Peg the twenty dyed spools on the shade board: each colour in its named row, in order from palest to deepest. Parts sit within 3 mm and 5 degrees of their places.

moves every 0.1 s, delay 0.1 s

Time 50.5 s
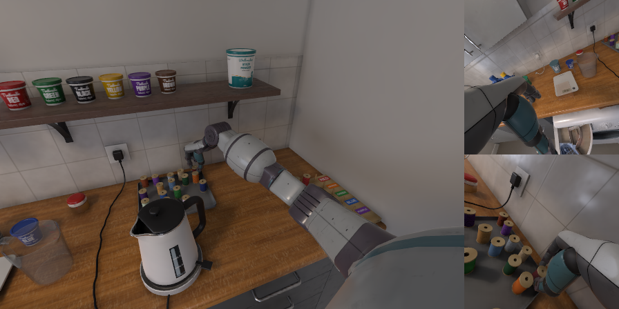C532 R458644457492600506423490563013t522534653i523580656m509555593e558610357 L350576232500600499564499423119t521514652i530370654m506370654e375591122 E461532

R500497500t500506498i501492497m500500496
R501482500t501511497i501490496
R504465500i501491498m500500496
R517459498500502500500m500500496
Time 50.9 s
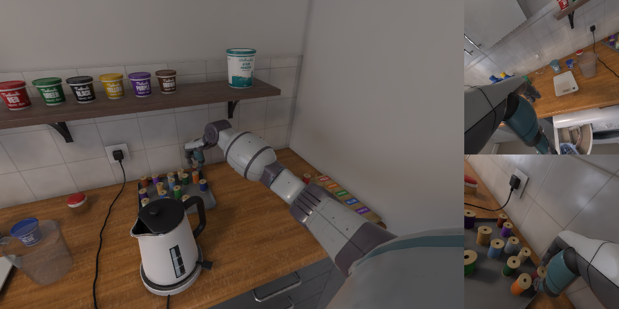C532 R458640457492600506423490563012t522534653i523578654m509555589e558609357 L350576232500600499564499423119t521514652i530370654m506370654e375591121 E461532

R532467496500504500500m500500496
R547480494500507500500m500500496
R555490494499508500500
R559498493499510500500m500500496
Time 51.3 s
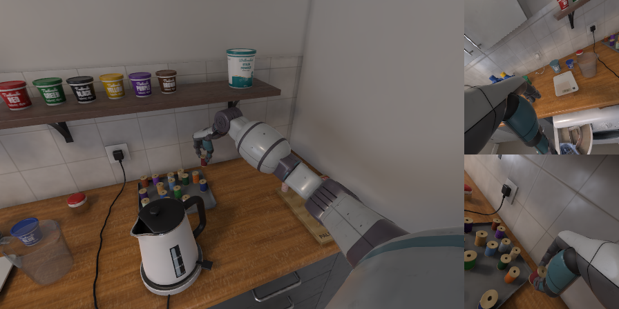C532 R472628456493599507427490568012t522534653i523579655m509555585e569606357 L350576232500600499564499423119t521514652i530370654m506370654e375591122 E461532

R559499493499512500500
R558499493499513500500
R558498493500513500500m500500497
R558499493500514500500
